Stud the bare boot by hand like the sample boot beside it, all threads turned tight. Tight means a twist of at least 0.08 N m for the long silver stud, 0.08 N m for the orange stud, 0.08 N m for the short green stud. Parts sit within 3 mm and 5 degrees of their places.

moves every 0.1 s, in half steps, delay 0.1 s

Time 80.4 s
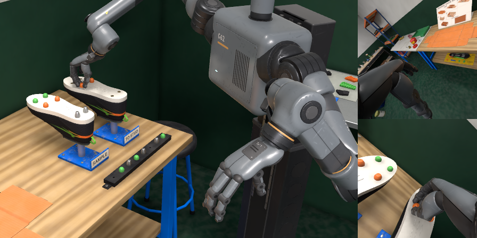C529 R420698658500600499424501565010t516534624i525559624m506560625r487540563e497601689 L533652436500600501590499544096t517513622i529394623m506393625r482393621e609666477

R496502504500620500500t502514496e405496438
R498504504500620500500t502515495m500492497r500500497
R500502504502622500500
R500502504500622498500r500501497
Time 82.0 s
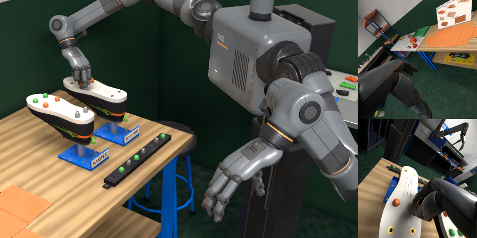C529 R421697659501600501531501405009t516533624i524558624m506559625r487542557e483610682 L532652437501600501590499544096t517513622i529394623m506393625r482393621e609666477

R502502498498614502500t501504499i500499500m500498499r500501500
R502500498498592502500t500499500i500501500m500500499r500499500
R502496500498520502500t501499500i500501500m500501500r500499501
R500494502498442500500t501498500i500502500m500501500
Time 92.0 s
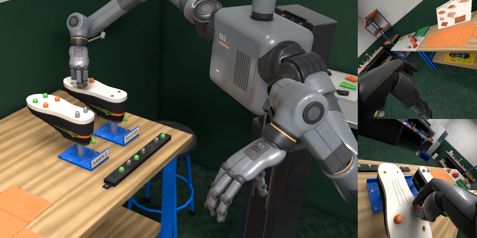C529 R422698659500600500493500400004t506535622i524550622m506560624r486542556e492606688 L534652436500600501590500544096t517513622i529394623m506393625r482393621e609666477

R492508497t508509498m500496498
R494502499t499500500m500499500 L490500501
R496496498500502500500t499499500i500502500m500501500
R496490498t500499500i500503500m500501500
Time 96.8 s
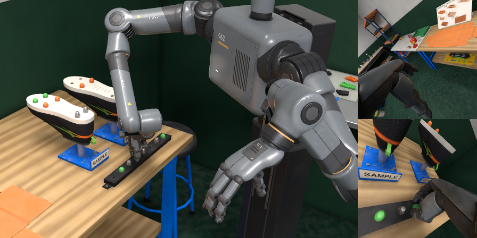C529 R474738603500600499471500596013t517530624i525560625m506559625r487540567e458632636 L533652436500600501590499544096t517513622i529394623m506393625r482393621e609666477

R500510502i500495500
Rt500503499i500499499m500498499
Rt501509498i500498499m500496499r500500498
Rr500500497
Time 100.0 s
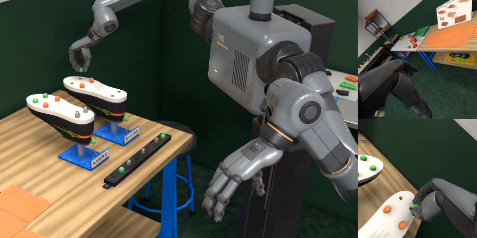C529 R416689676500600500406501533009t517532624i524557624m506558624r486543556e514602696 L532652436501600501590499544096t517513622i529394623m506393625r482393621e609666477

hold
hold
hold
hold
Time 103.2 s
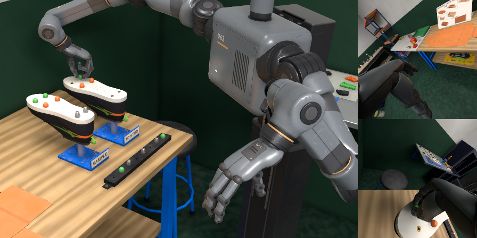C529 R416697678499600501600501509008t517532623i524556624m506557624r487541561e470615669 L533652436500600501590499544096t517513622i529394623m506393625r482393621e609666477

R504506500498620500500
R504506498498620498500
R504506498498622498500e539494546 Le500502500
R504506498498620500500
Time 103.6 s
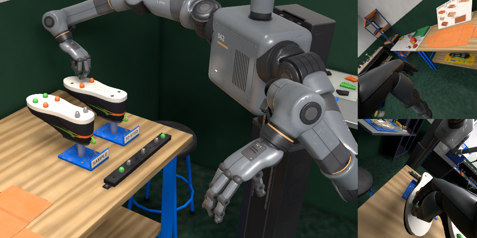C529 R417697677500600501570501428008t517532623i524556624m506557624r487541561e475619676 L533652436500600501590499544096t517513622i529394623m506393625r482393621e609666477

R502506498498620500500
R502506498498622500500t501506499i500501500m500497499
R502504498498614500500t500502500i501500500m500499500
R500502498498598500500t500499500m500501500
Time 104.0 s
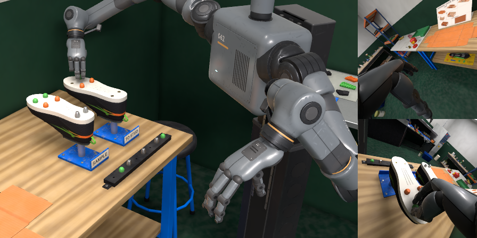C529 R417696677500600501490501400009t516532624i524557624m506558624r487541561e491609688 L533652436500600501590499544096t517513622i529394623m506393625r482393621e609666477

R500502500498528500500t500498500i500501500
R500502502498450500500t501498500i500502500m500501500
R498500502500402500500t500497500i500503500m500502500
R498498502500384498500t500495500i501506500m500506500r500500501e422552446
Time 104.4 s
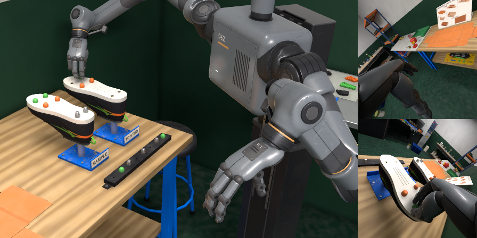C529 R417697677499600500520500402014t517529624i525559624m506561624r487541561e487612686 L532652436501600501590499544096t517513622i529394623m506393625r482393621e609666477

R500494502502382498500t500496500i501507501m500507500r500499503
R498492500502380500500t500499500m500504500r500499504
R500494500502378500500i500503500r500499504
R498496500502380500500r500500503
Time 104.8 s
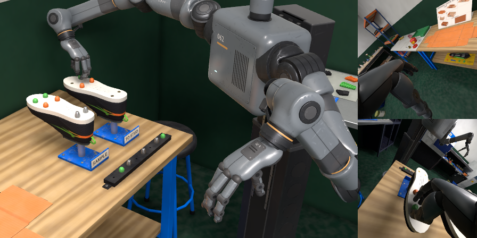C529 R417696677499600500583501445022t517527624i525565625m506566624r487540565e473619674 L532652436501600501590499544096t517513622i529394623m506393625r482393621e609666477

R496498502502380500500
R496498500502380500500e490460483
R498498500502380500500
R498498500502380500500
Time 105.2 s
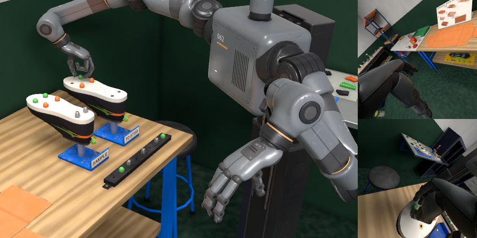C529 R416696677500600499591500540022t517527624i525566624m506566624r487540566e471612670 L532652436501600501590499544096t517513622i529394623m506393625r482393621e609666477

R498498500502380500500
R498498498502380500500
R498498498500380502500e551460543
R498498496500380502500
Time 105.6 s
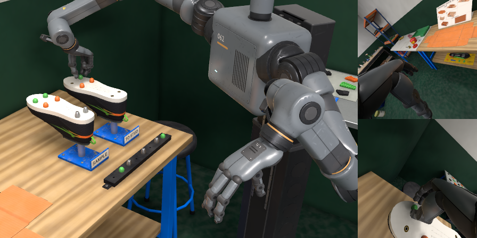C529 R416696677500600500536500593022t517527624i525566624m506566624r487540566e479603677 L532652436501600501590499544096t517513622i529394623m506393625r482393621e609666477

R500500496500380500500
R500502496500380500500
R500504498500382500500
R502508498500382502500t500502500i500499500m500498500
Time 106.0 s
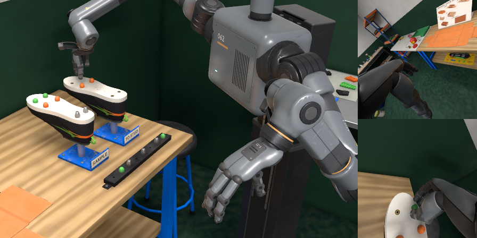C529 R416696676501600500450501586022t517527624i525566624m506566624r487540566e496601689 L533652436501600501590499544096t517513622i529394623m506393625r482393621e609666477

R504508500500390502500t500505500i500496500m500495500
R504508500500400500500t500505500
R500504502500436500500t500505500i500496500m500495500
R498500502498476502500t500504500i500496500m500500499
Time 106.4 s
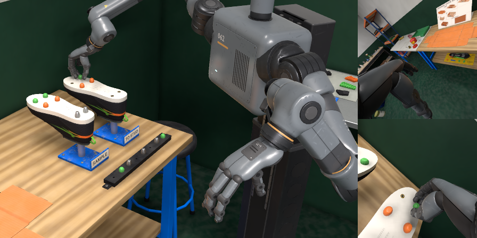C529 R416698676501600501406500534013t517532624i525562624m506561625r487540566e508600694 L533651437500600501590499544096t517513622i529394623m506393625r482393621e609666477

Rt500499500i500496500m500501500
Ri500496500
R498500502500504500500i500495500
R500502502500532500500t501506499i500499500m500499500
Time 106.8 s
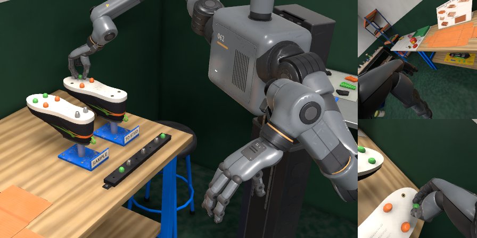C529 R416697676500600500406500533013t516530624i524558625m506562625r487540566e508600694 L532652436501600501590499544096t517513622i529394623m506393625r482393621e609666477

R500502502498570500500t501509498i500499499m500497499r500500498
R498502502500598500500r500500497
R496502502500612498500t501508498i500497499
R496500504500620500500t501509498i500496499m500496499r500500497
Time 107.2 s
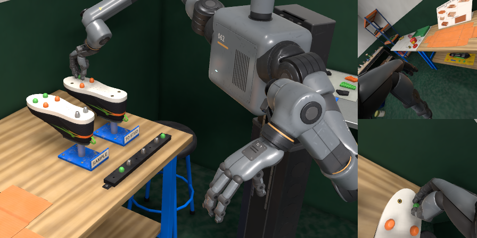C529 R416698676500600499445501583010t516533623i525558624m506562624r487540564e497601689 L533652436500600501590499544096t517513622i529394623m506393625r482393621e609666477

R499500506500622500500t501510497i500495498m500496498r500500497e409506443
R501502506500622498500t502511497m500495498
R500500504500620498500t502513496i500495498r500500497
R504500504500620498500m500495498
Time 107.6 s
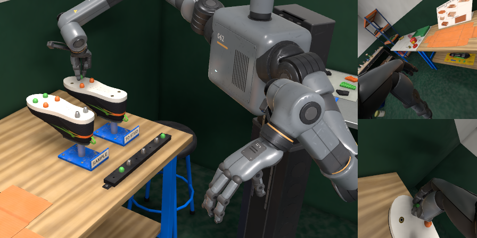C529 R416698677499600499531501595009t516533623i524558624m506561624r487540560e479604677 L532652436501600501590499544096t517513622i529394623m506393625r482393621e609666477

R504502504500620500500r500501497
R506502503500620500500
R506502501500620500500
R506502499498618498500r500501499
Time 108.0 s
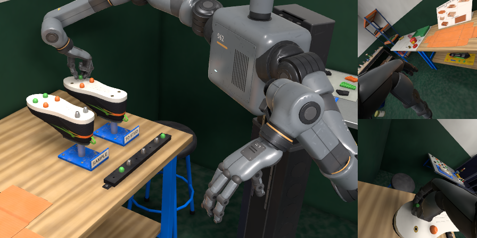C529 R416698678499600501597500524009t516534623i524558624m506561624r487541558e471613670 L532652436501600501590499544096t517513622i529394623m506393625r482393621e609666477

R506502499498620500500
R508502499498618500500e510532515
R508504497498620500500e523518530
R506504497498618500500e539496546
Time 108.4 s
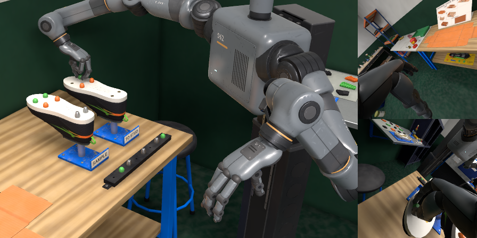C529 R417697678500600501580501440009t515533623i524557624m506561624r487542557e472621672 L532652437501600501590499544096t517513622i529394623m506393625r482393621e609666477

R504504496498620500500
R504504496498620500500
R501504494498620500500t504512497i500497499m500496498r500501499 L502500500
R499502494498616500500t502505499i500498500m500498500r500501500
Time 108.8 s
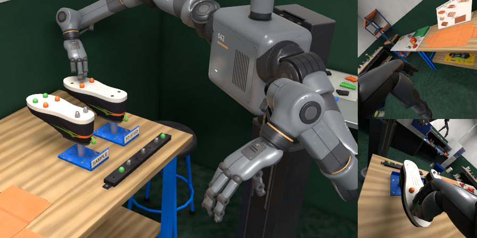C529 R417697677501600501504501400009t515533623i524557624m506561624r486543556e485613685 L533652437500600501590499544096t517513622i529394623m506393625r482393621e609666477

R499500494498606502500t500499500i500501500m500501500r500499500
R500498496498544502500t500499500r500499501
R500494500500462502500t500499500i500502500m500502500 L496500498
R498494502500408502500t500498500i500503500m500502500
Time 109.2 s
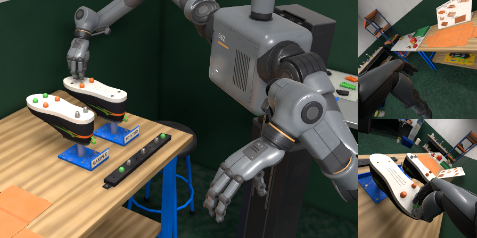C529 R417697677500600500486501401013t515531624i525558624m506562624r487542557e492609688 L533651436500600501590499544096t517513622i529394623m506393625r482393621e609666477

R496496502500388500500t500497500i500504500m500504500e424552452
R498496502500380500500t500496500m500502500
R498492502502376500500t500498500i500502500
R500494502502380500500t501499500i500503501r500499504
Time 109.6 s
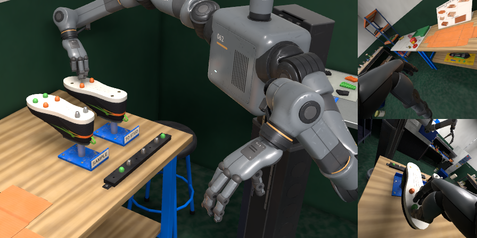C529 R417696677500600500573500432020t515527624i525562624m506565624r487542557e476619677 L532651436501600501590499544096t517513622i529394623m506393625r482393621e609666477

R498496502502378500500i500503501m500501500r500499505
R498500502502378500500t502500500i500503500r500499505
R496500502502376500500t501500500i500502500r500499505
R496498502502376500500r500499504e501448494
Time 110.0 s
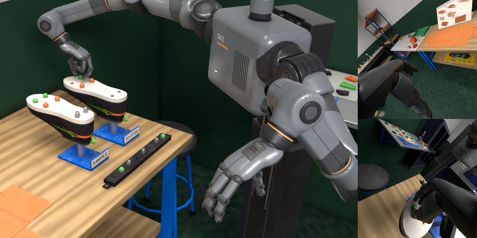C529 R416696677500600499600500503021t516527624i525565624m506566624r487540563e471617670 L532652436501600501590499544096t517513622i529394623m506393625r482393621e609666477

R498496502502378500500r500500503
R498496500502378500500
R498498500502378502500
R498498500500380502500
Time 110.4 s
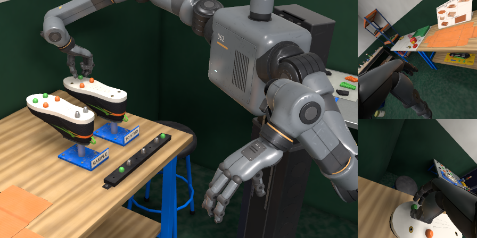C529 R416696677500600500550500587022t516528624i525566625m506566624r487540566e476606674 L532652436501600501590499544096t517513622i529394623m506393625r482393621e609666477

R498500498500380500500
R498500498502380500500
R500500496502382500500
R502504496500380500500
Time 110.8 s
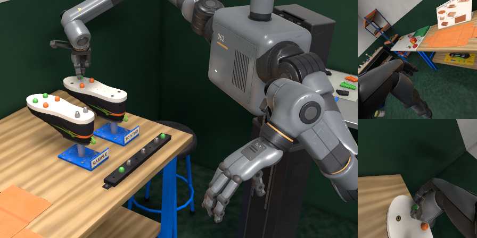C529 R416696676501600500464500593022t516528624i525566625m506566624r487540566e490602686 L532652436501600501590499544096t517513622i529394623m506393625r482393621e609666477

R502508498500382500500t500502500i500499500m500499500
R504508500500388502500t500506500i500495500m500495500
R504508500498396500500
R502506502498428500500t500505500i500495500m500495500
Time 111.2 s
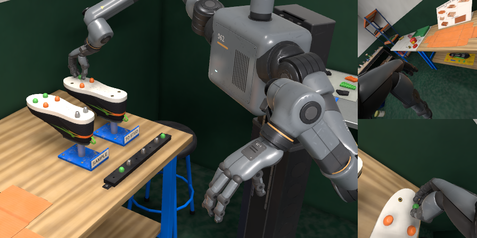C529 R416697676501600500408501539013t517532624i525561625m506562625r487540566e506600693 L533651436500600501590499544096t517513622i529394623m506393625r482393621e608666477

R498502504498468502500t500505500i500495500m500500499
Rt500500499i500495500m500501500
Rt500503499i500499500m500499500
Rt501509497i500498498m500496499r500500499
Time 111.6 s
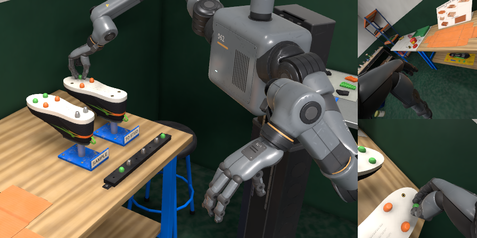C529 R416698676500600500405500532012t517532624i525559625m506562624r487540566e508600694 L533652436501600501590499544096t517513622i529394623m506393625r482393621e609666477

Rt501512497i500497498m500494498r500500497 L500500502
R500500500500510500500t501510497m500496499
R498502500500544500500t501511497m500496499r500500497
R496502502500580500500i500496499m500495498r500500497
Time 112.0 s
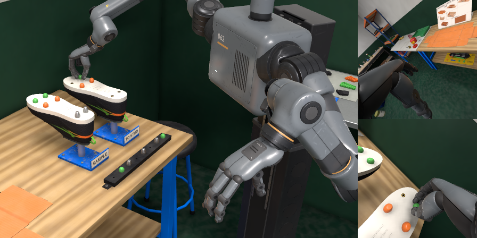C529 R416698676500600499411500545009t517534623i525559624m506561624r487540563e506600693 L533652437500600501590499544096t517513622i529394623m506393625r482393621e609666477

R496502504500604500500t501511497
R496502504500616500500t501512496i500495498r500500497
R498502504500620500500t501513496m500494498e410510451
R499502506500620498500r500501497
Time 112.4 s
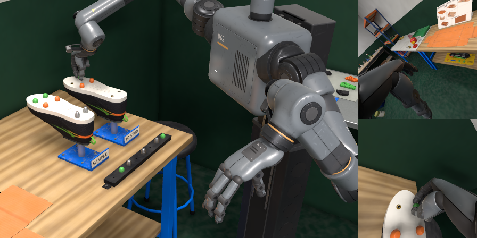C529 R416698676499600499483501598009t516534623i525558624m506561624r487540559e491602686 L533652436500600501590499544096t517513622i529394623m506393625r482393621e609666477

R501502506502622498500t502513496
R503502506502620498500i500496499r500501498
R504502504500620498500
R504502504498620500500
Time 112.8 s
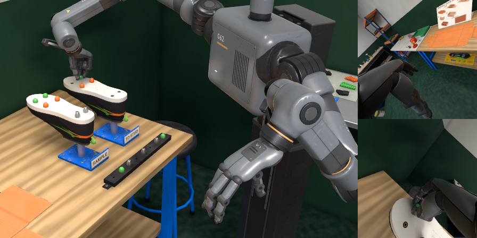C529 R416698677499600500566500575009t517534623i525558624m506561624r487542557e476607675 L532652436501600501590499544096t517513622i529394623m506393625r482393621e609666477

R506502503498620500500r500501499e462542466
R506502501498620498500
R506504499500620498500
R508504499500620500500
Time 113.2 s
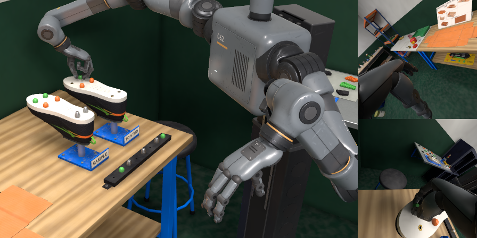C529 R416698678500600501600500506009t517534623i525558624m506560624r486543556e470617669 L532652436501600501590499544096t517513622i529394623m506393625r482393621e609666477

R508504499498620500500
R506504497498620500500
R506504497498620500500
R504504498498618500500
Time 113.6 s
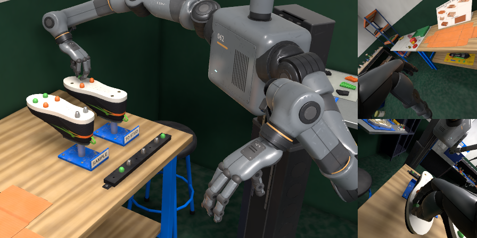C529 R417697678500600501568501427009t517533623i524558624m506560624r486543556e476621676 L532652437501600501590499544096t517513622i529394623m506393625r482393621e609666477

R504504496498622500500e571450563
R502504496498620502500t501510497i500497499m500496498
R502502496498614502500t500503499i500499500m500499499
R500500496498592502500t500499500i500501500m500501500
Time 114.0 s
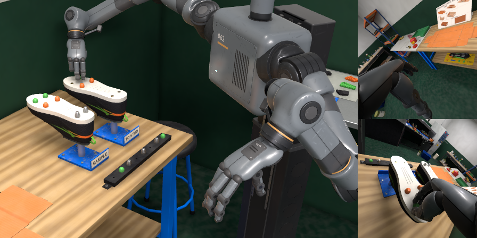C529 R417697677501600501488501401010t516533623i524558624m506561624r486543556e491610688 L533652437500600501590499544096t517513622i529394623m506393625r482393621e609666477

R500496498498520502500t501499500
R500494500498442502500t501499500i500502500m500501500
R498494502500398500500t501498500i500503500m500502500
R496496502502384500500t500496500i500505500m500504500e420554448
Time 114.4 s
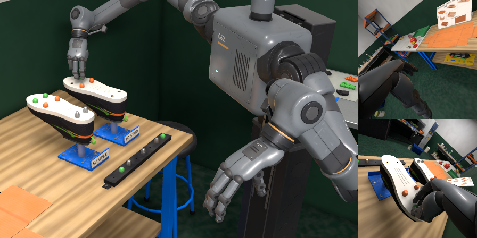C529 R417696677500600500511500401014t516531624i525560624m506562624r486543556e487613686 L533652436500600501590499544096t517513622i529394623m506393625r482393621e609666477

R498496502502380500500t500496500m500503500
R498494500502380500500i500503500m500502500r500499504
R500496502502376500500t500499500i500502501r500498506
R498496502502378500500i500502501r500498507
